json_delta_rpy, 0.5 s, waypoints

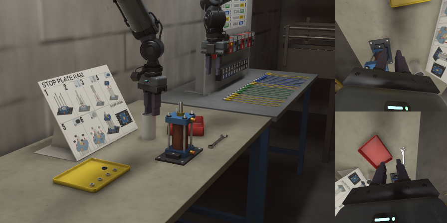R 304 -312 255, 0 0 -100, -100 0 0, 30. L 370 83 176, 0 0 -100, 94 -33 0, 25. Base. Camera -312 1336 564, 43 -86 -26, -89 -45 1

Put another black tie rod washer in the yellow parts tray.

{"right": {"position": {"x": 0.5, "y": 0.0, "z": 0.0}, "rotation": {"roll": 0.2, "pitch": -0.2, "yaw": -0.2}}, "left": {"position": {"x": -35.3, "y": -54.9, "z": 8.2}, "rotation": {"roll": 0.0, "pitch": -0.1, "yaw": -6.1}}, "base": {"forward": -0.1, "left": 0.2, "turn_left": 0.0}}
